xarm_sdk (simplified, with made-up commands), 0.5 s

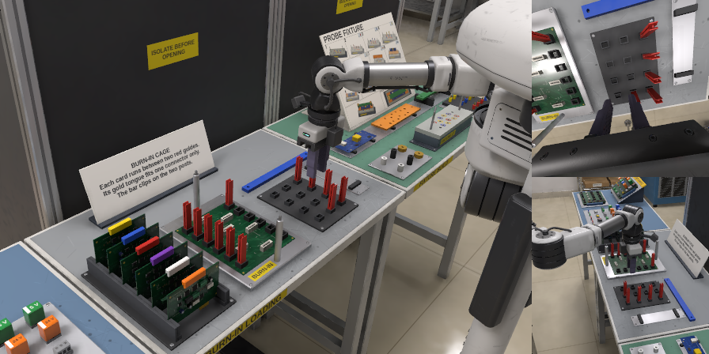R 674 -12 122, 1 1 -100, 28 -96 -1, 29. Base. Camera -121 686 737, 70 -49 -52, -55 -83 5
arm.set_servo_cartesian([673.9, -12.1, 122.3, -179.6, -0.5, 16.2])
arm.set_gripper_position(220)
base.move(0.0, 0.0, 0.0)

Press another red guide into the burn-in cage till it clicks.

arm.set_servo_cartesian([652.2, -49.7, 105.7, -180.1, 0.1, 15.7])
